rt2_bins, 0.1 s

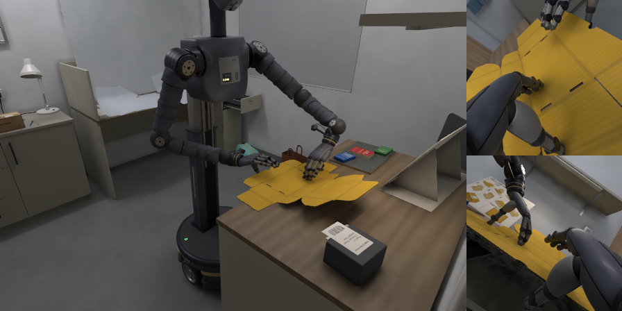R 383 -22 834, 79 21 -57, 55 14 82, 96, tips 15 -12 123, 21 106 124, 4 106 125, -13 107 122, -28 104 102. L 528 109 835, 1 -4 -100, 10 99 -3, 96, tips 15 13 122, 21 -106 124, 4 -106 125, -13 -107 122, -28 -104 102. Base. Camera 1060 -906 1442, -65 63 -43, 70 71 -1

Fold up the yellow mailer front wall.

0 129 126 133 128 128 128 0 128 128 128 128 128 128 128 128 128 128 128 128 128 128 128 128 128 128 128 128 128 0 128 128 128 128 128 128 128 128 128 128 128 128 128 128 128 128 128 128
